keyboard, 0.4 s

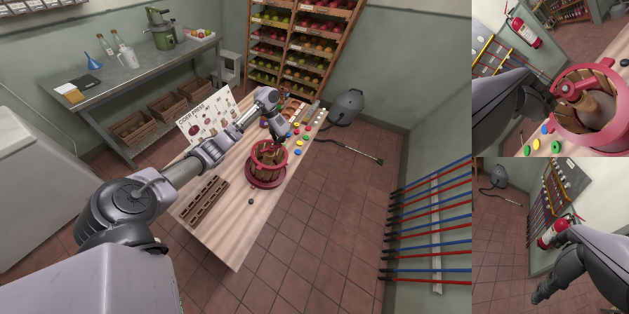R 427 288 -374, 0 100 0, 91 0 42, 96, tips 15 -12 123, 26 105 124, 5 106 125, -16 106 122, -40 102 103. L 193 572 506, 10 99 8, -66 1 75, 0, tips 14 -47 121, 21 -51 125, 5 -48 124, -12 -42 57, -28 -40 52. Base. Head 65 54. Camera 789, 0 81 59, 100 0 0

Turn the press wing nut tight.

L> a9 f1 s69 thumb -4 18 13 index 1 -11 6 middle 0 -10 7 ring 0 -2 -2 little 0 -1 -2
